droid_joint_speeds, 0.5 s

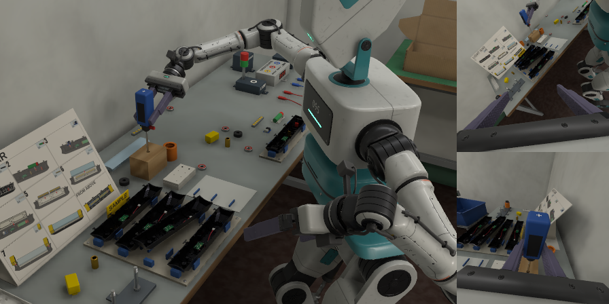R joints 109 80 -120 91 -24 41 -76, 562 -333 193, 57 69 -44, 77 -63 0, 42. L joints -21 68 62 112 119 -97 117, 350 381 288, 41 -62 -67, -91 -24 -34, 128. Torso joints 326. Base. Camera 641 1219 1009, -18 -84 -52, -98 20 3

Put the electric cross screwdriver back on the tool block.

[-0.23, -0.03, 0.03, -0.03, 0.18, -0.09, -0.27, 0.75, 0.00, -0.01, 0.01, 0.00, 0.00, -0.01, 0.00, 0.00, -0.001, 0.000, 0.000, 0.000]
